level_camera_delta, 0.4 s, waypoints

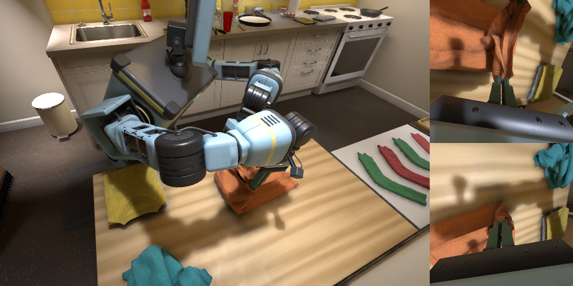R 145 529 391, -38 91 -17, -80 -41 -43, 5. L 75 531 520, -32 90 -29, -83 -41 -37, 5. Base. Camera 648, 3 68 73, 100 -4 0

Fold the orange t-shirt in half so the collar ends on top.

R548507525500500496502 L548507525501500496502 B500500500
